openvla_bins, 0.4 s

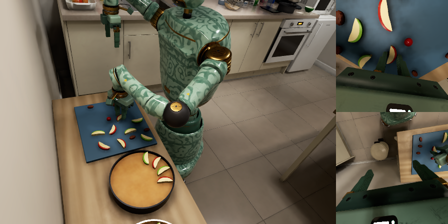R -265 -345 1008, -14 75 65, 50 62 -60, 110. L -218 14 976, -14 75 64, -83 -44 34, 27. Base. Camera 704, 14 -75 -65

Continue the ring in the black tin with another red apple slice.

128 128 128 128 128 128 255 128 130 130 130 128 128 48 128 128 128
